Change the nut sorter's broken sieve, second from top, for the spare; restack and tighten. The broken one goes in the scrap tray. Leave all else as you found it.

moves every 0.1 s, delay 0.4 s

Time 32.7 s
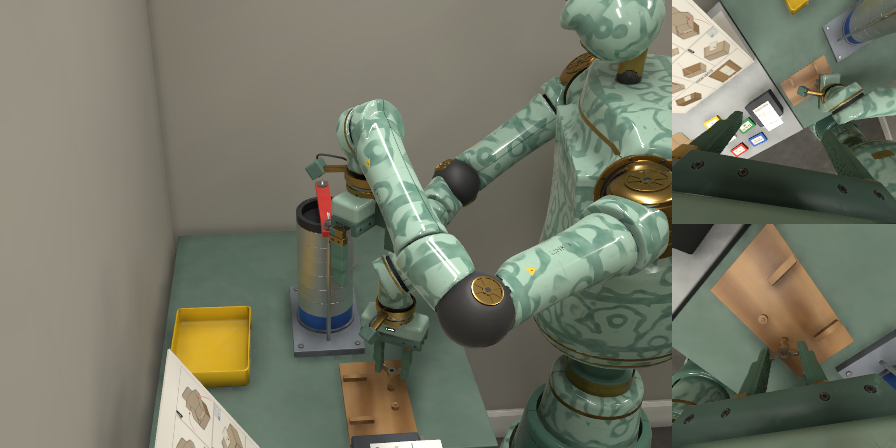C532 R527750530500600500408500539037e559685593 L511670499500600500565500576110e541646441

R500520503
R501520502
R501513500500500501513
R500506500
hold
hold
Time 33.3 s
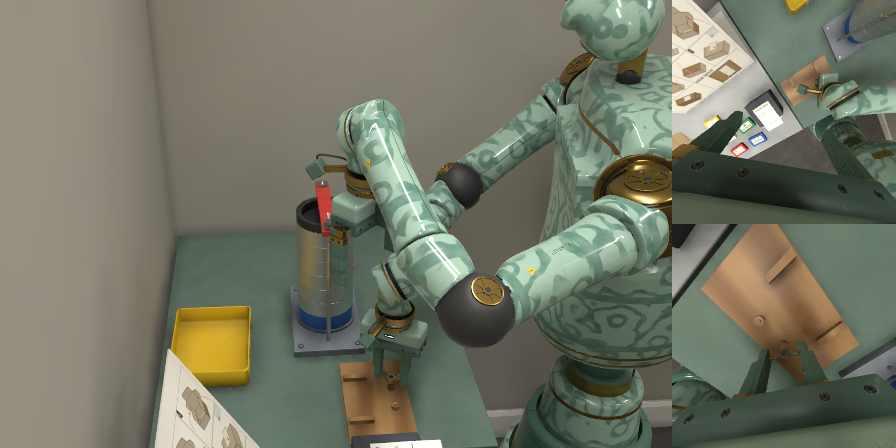C532 R527756530500600500408500539037e561687592 L511670499500600500565500576110e541646441

hold
hold
R501488501500501500500
R500475502500502500500
R498461508500508500500
R498453515500515499503
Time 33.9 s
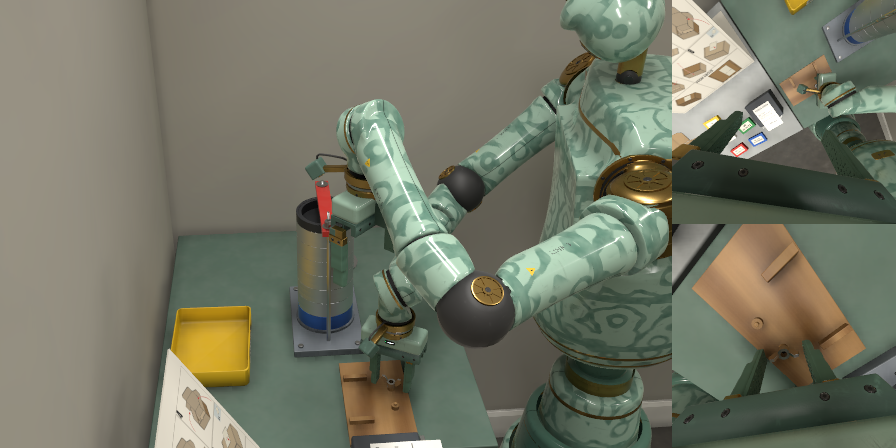C532 R527758530499600501408499539050e562688592 L511670499500600500565500576110e541646441

R497448520500519499500
R496448522500520500500
R495448523500520500500
R494449524500520499500
R493449524500520499500
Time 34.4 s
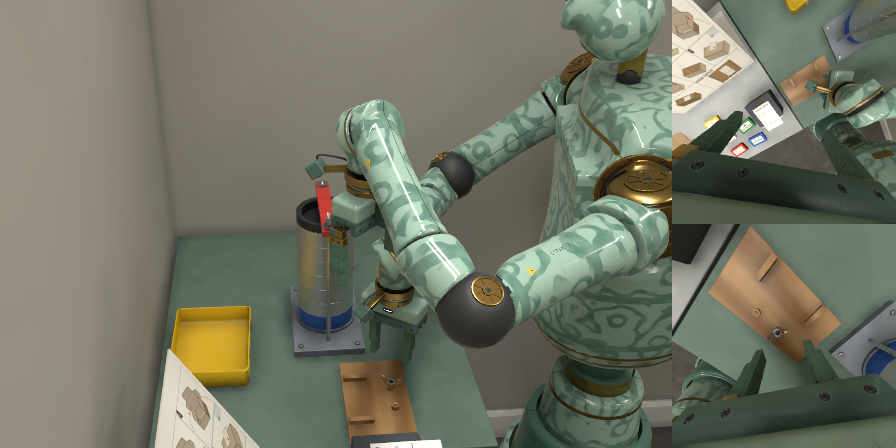C532 R526740535500600500415500553053e558684599 L511670499500600500565500576110e541646441

R492449524500520499500
R490449524501520499500
R487450524501520499500
R481452524500520499500e495461516
R475456523500520500500
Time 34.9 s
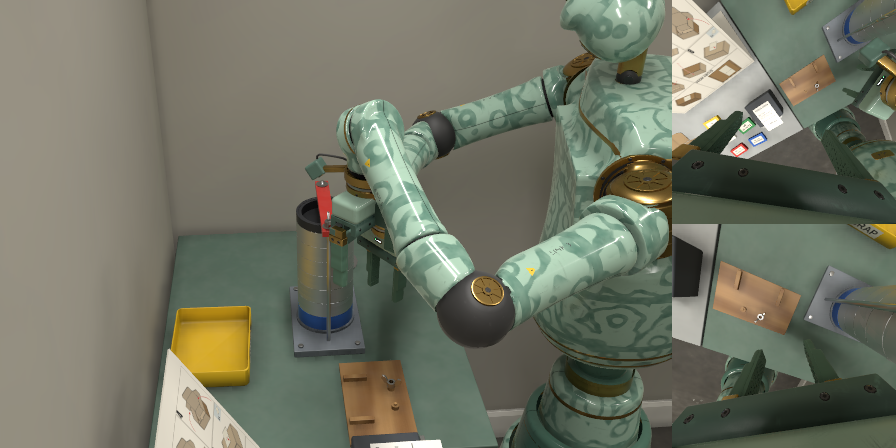C532 R523710548499600500442500582053e548664615 L511670499500600500565500576110e541646441

R466465520500519500500
R459476515500518500500
R462488509500515500500
R471496504500511500500
R484500502500506500500
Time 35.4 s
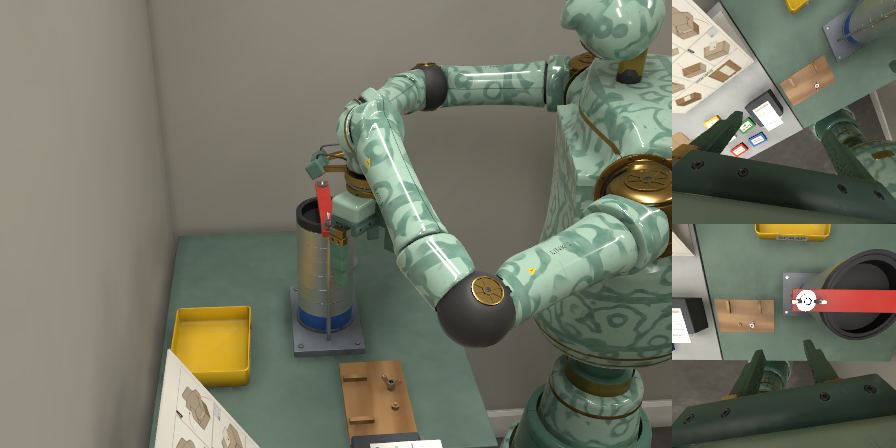C532 R511687560500600500475500597053e545644622 L511670499500600500565500576110e542646441

hold
hold
hold
hold
hold
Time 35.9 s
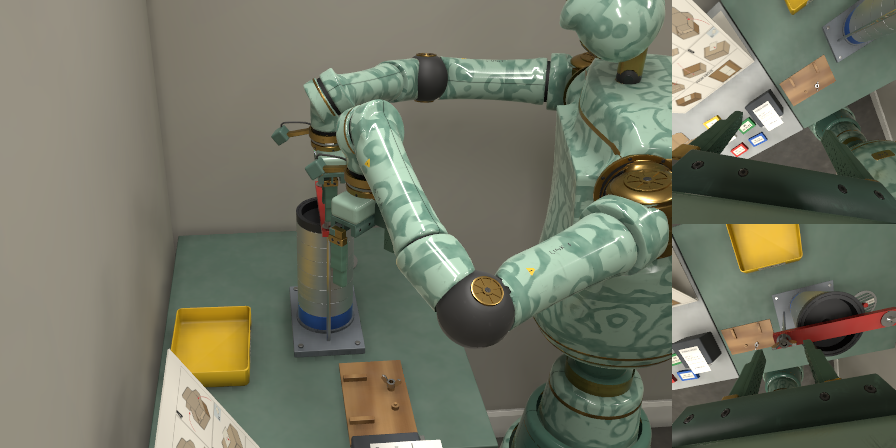C532 R498684563501600500492500600053e544641617 L511670499500600500565500576110e541646441

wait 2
R501508500
R502516500e501514502
R509517501e502516507
R516511499
R515505493
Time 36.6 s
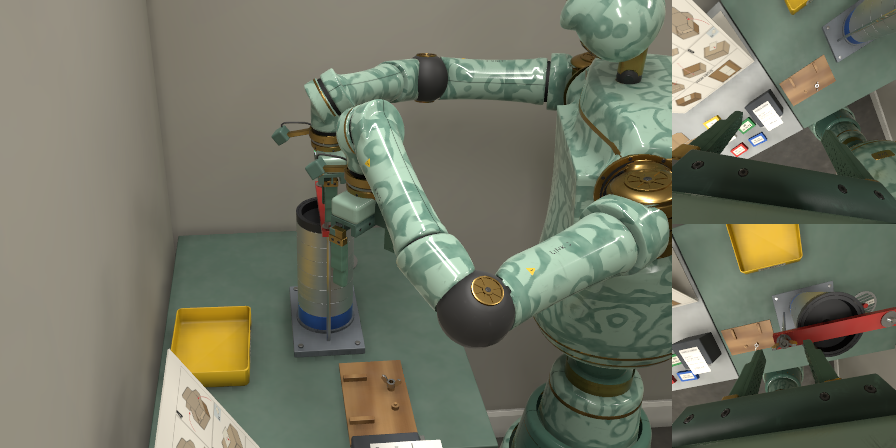C532 R498685563500600500492500600053e544642617 L511670499500600500565500576110e542646441

R507501487
R489500490500501500500
R472499496500502500500
R471499491500502500500
R480499480500502501500
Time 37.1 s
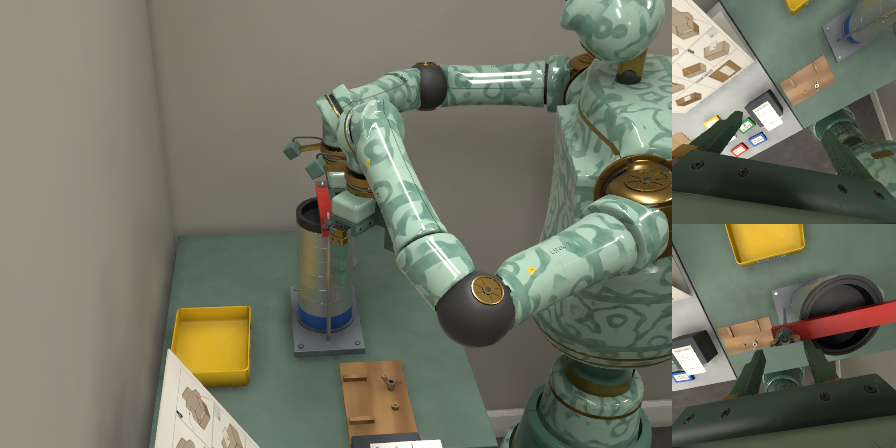C532 R503691561500600500492500600053e545646620 L512670499500600500565500576110e541646441

R500499475500502501500
R518499478500502501500
R529499491500502501500
R531499507500502500500
R520499520499502499500
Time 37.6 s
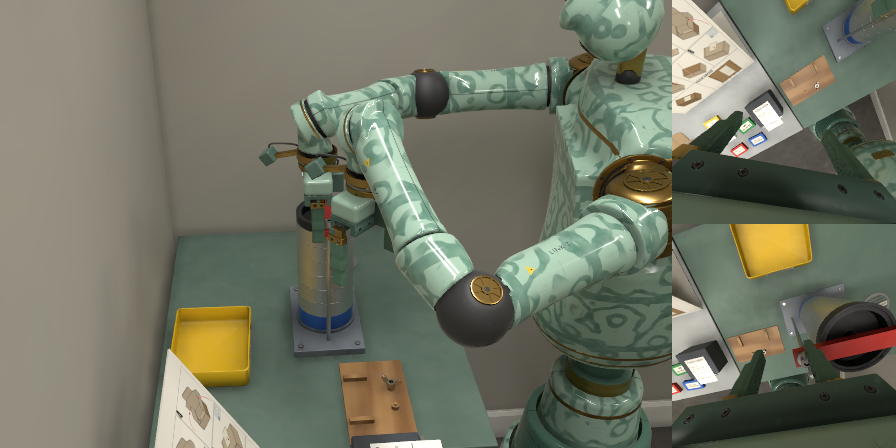C532 R493691554500600501496500600054e543644605 L511671499500600500565500576110e541646441

R502499526499503499500
R482500521500503499500
R469500510501502500500e498502484
R470499493501502500500e498501469
R480500480500502500500
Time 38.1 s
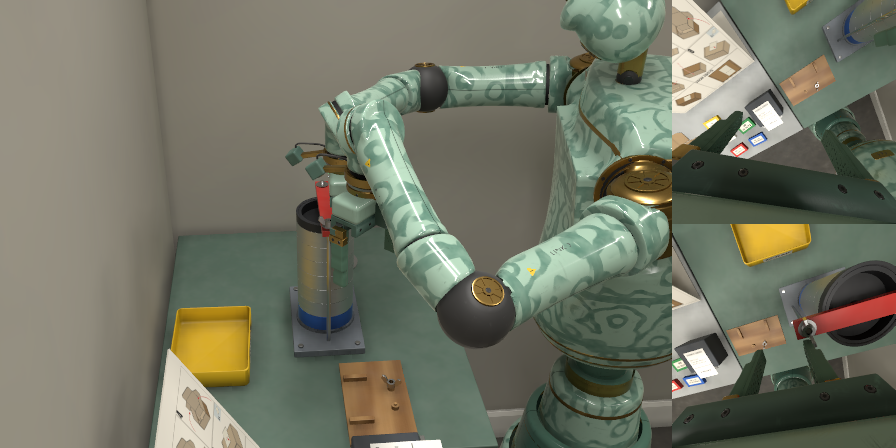C532 R503690557500600499500501600053e544645616 L512670499500600500565500576110e542646441

R501499475500502501500
R519499478500502501500
R530498491500502501500
R531499506500502500500
R518499520500502500500
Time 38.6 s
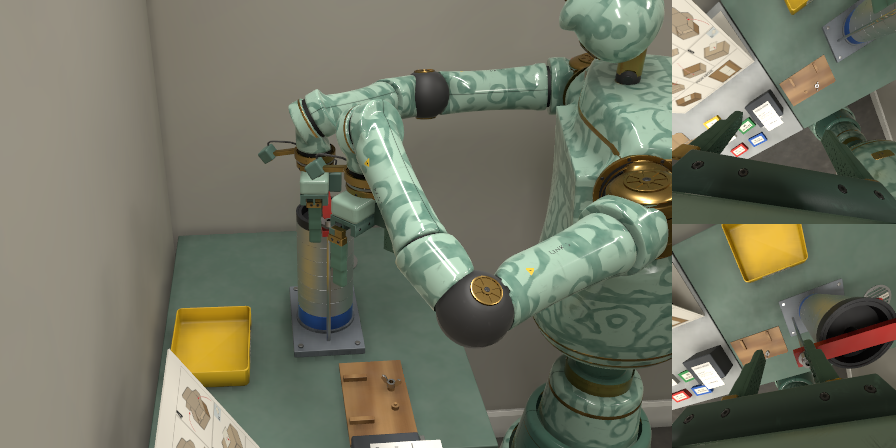C532 R493691554501600500504500600054e543644604 L511671499500600500565500576110e541646441

R500499526500503500500
R481499521500503499500
R469499510500502499500
R470499494500502500500
R481500480500502500500
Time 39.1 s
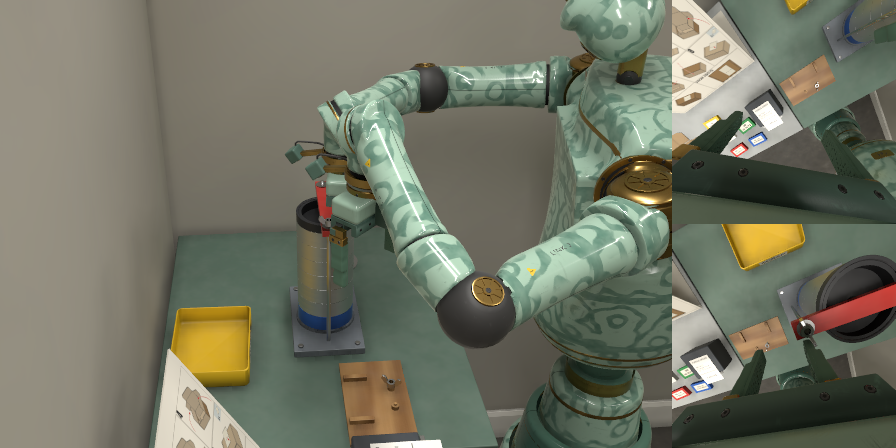C532 R502690557499600500507500600053e544644616 L511670499500600500565500576110e542646441

R502499475500502501500
R520499477500502501500
R530499491500502501500
R531499506500502500500
R518499520500503500500e502504529
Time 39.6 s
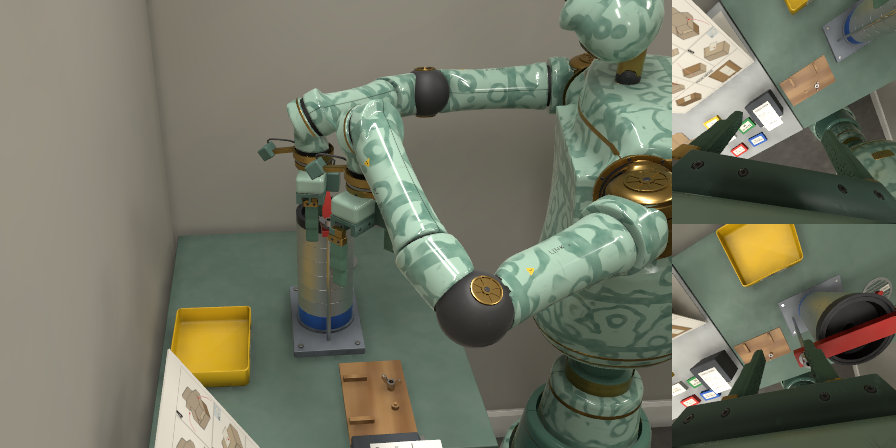C532 R491690555501600500511500599054e543643606 L511671499500600500565500576110e541646441

R500499526
R480499521500502499500
R469499510500503499500
R471500494
R482500480500502500500
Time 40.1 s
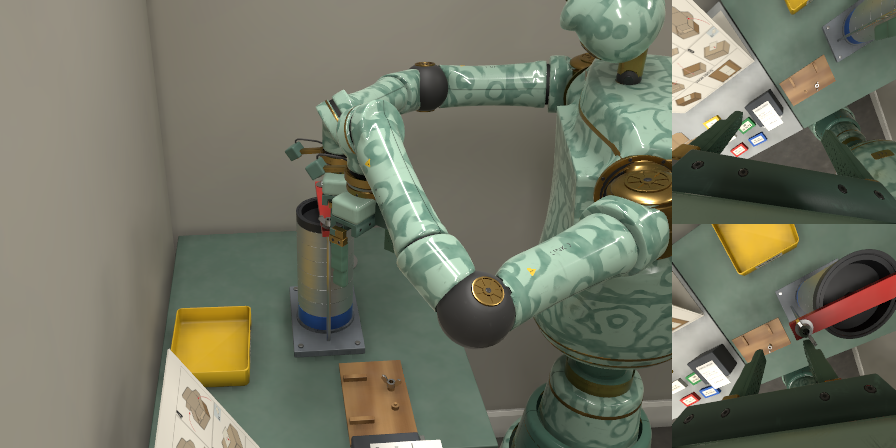C532 R502690557499600500515500599053e544644615 L511670499500600500565500576110e542646441

R503499474500502501500
R520498477500502501500
R530498491500502501500
R530499506499502500500
R517499520500502500500
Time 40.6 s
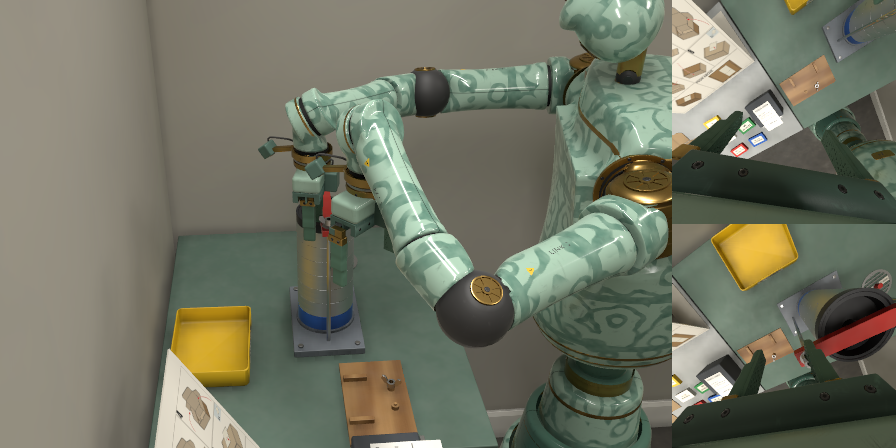C532 R492690554501600500520499598054e543643604 L511671499500600500565500576110e541646441

R499500527500503500500
R480499521
R468499510500502499500
R471499494501502499500
R483500480500502500500
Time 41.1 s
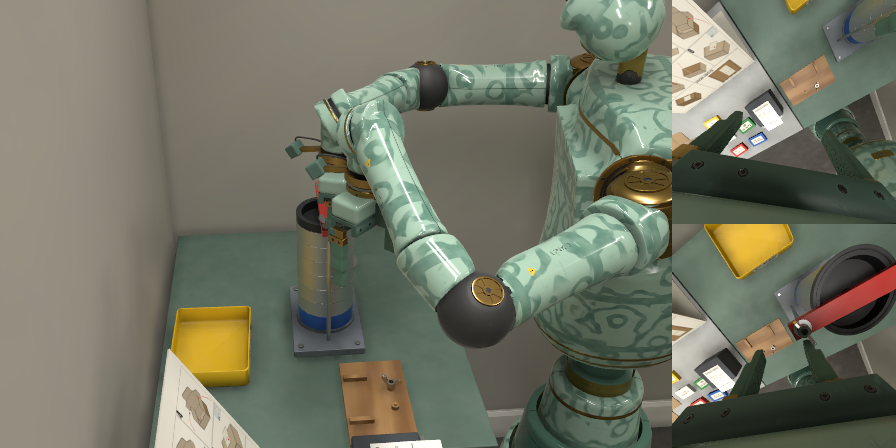C532 R501689557499600500523500597053e544643615 L511670499500600500565500576110e542646441

R503499474500502501500
R521499477500502501500
R530499490500502501500
R530499505499502500500e501504529
R516499520499503500500e502506530
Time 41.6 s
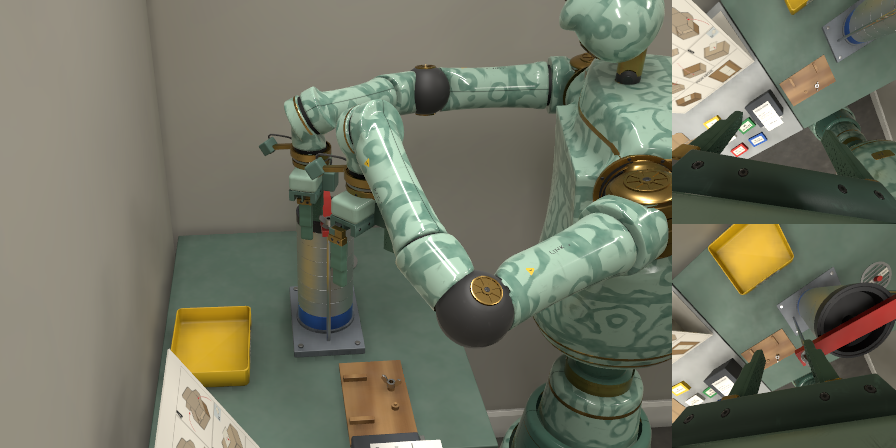C532 R491689554501600500527499596054e543642603 L511671499500600500565500576110e541646441

R501500528
R499500525
R503500517501501499500
R499500510
R490500506
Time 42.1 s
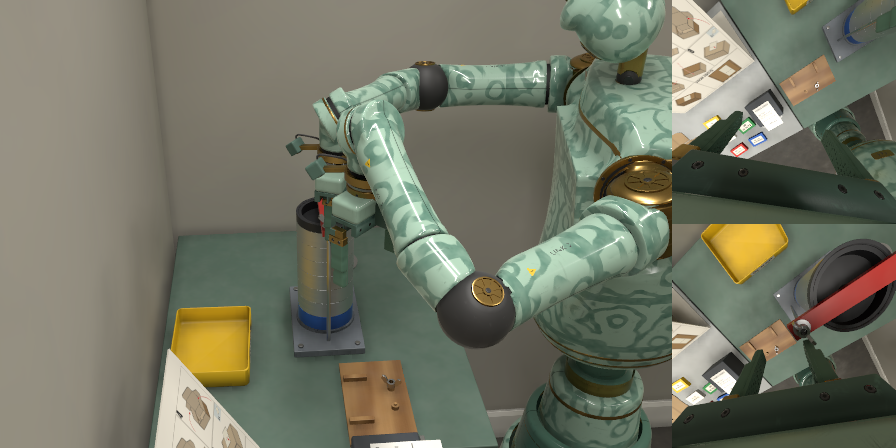C532 R501689558499600500531501595053e544644615 L511670499500600500565500576110e542646441

R490500503
hold
hold
hold
hold
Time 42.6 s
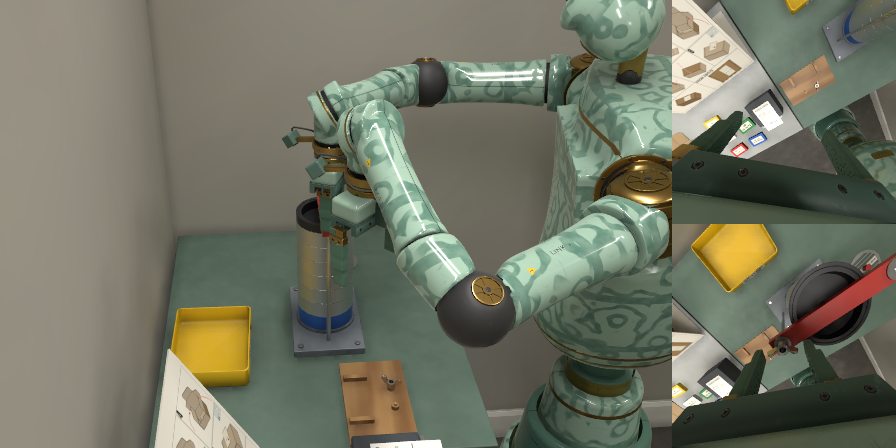C532 R498690563501600500531499595053e544643618 L511670499500600500565500576110e541646441

R500499500500502500500
R500499500500504500500
R500498500500505500500
R500499500500505500500
hold
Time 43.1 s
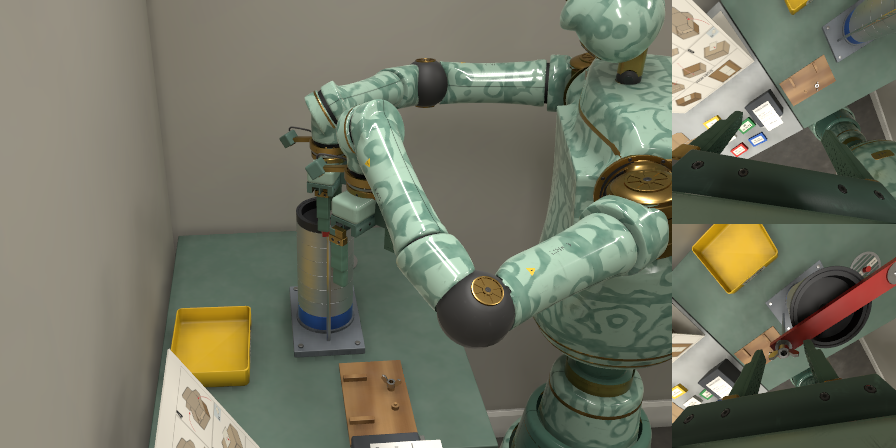C532 R498689563500600500532499595053e544643618 L511670499500600500565500576110e541646441

hold
hold
R501499500500500500460
R501499500500500500460
R501499500500500500461
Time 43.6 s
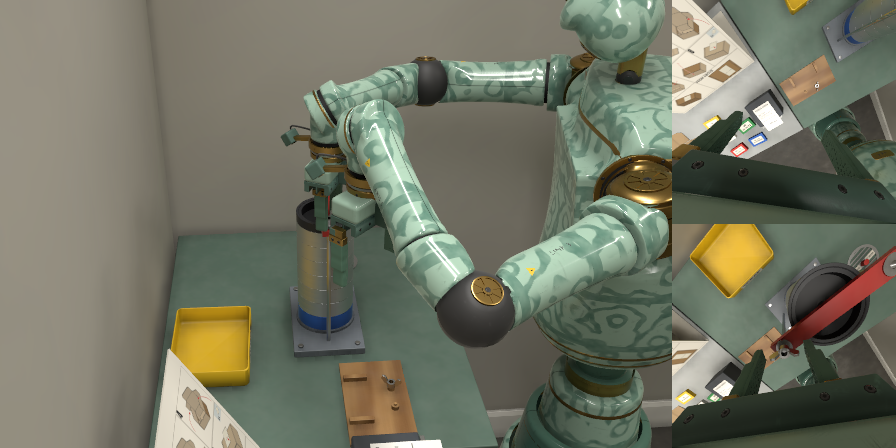C532 R498689563501600500538499592053e544643617 L511670499500600500565500576110e541646441

hold
R501499500500489500500
R501499500500468500500
R501499500500452500500
R500499500500447500500
R500499500500447500500e501517495
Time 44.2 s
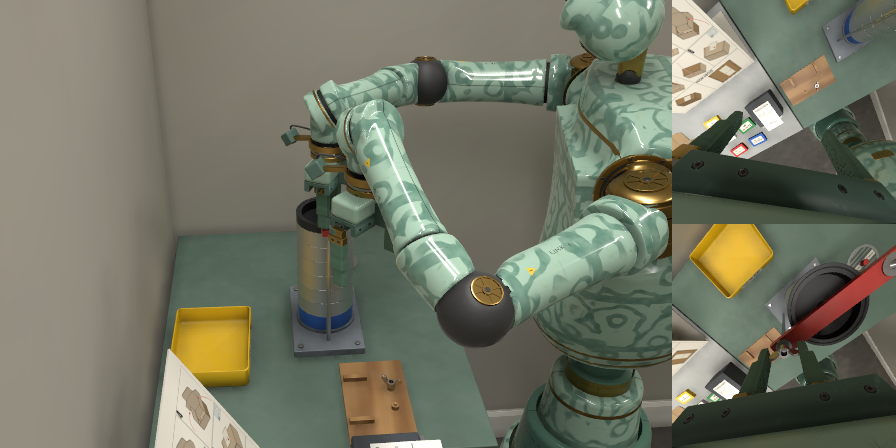C532 R498689563501600500537499593037e544643618 L511670499500600500565500576110e541646441

R500499500500447500500
R501501500500447500500
R501500500500447500500
R501498500501459500500
R500495500501479501500
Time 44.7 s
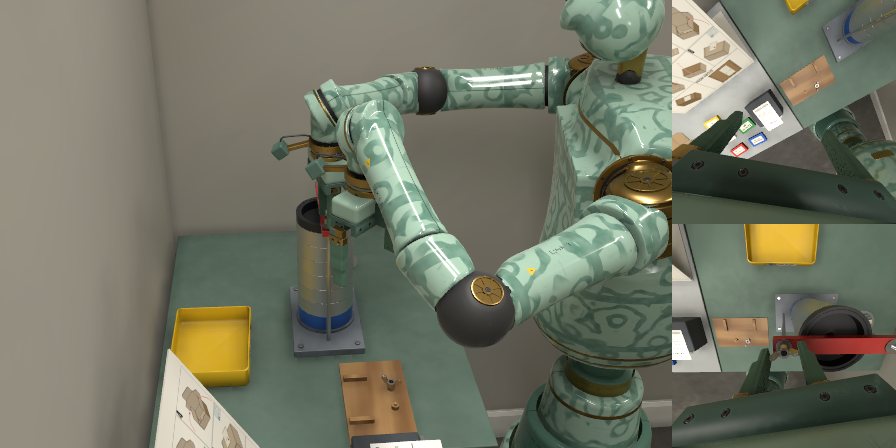C532 R498689563500600500452500588037e545650616 L511670499500600500565500576110e541646441

R500495500
hold
hold
R501499500
hold
